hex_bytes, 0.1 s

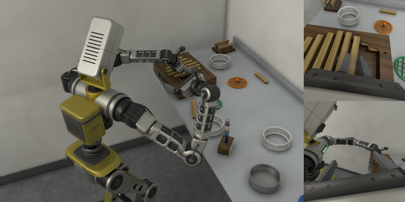R 41 831 1240, -59 12 80, 76 -26 60, 110. L 118 1075 1671, 57 73 37, 40 15 -90, 26. Base. Camera 1174, -5 61 79, 100 8 0

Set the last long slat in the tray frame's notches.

8008008008008008000008067FC7FE800800800ABD800800800
